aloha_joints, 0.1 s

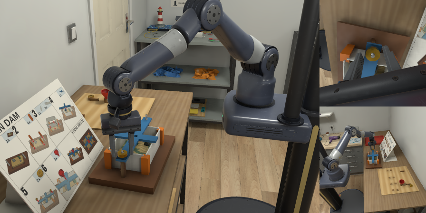R joints -49 62 50 1 68 112, 456 465 958, -1 1 -100, 89 46 0, 42. Torso joints 585. Base. Camera 161 1254 1492, 20 -89 -42, -97 -22 1
[-0.860, 1.085, 0.872, 0.014, 1.179, 1.953, 0.38, 0.585, 0.000, 0.000, 0.000]

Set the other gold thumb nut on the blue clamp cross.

[-0.833, 1.036, 0.895, -0.005, 1.208, 1.924, 0.38, 0.585, 0.000, 0.000, 0.000]
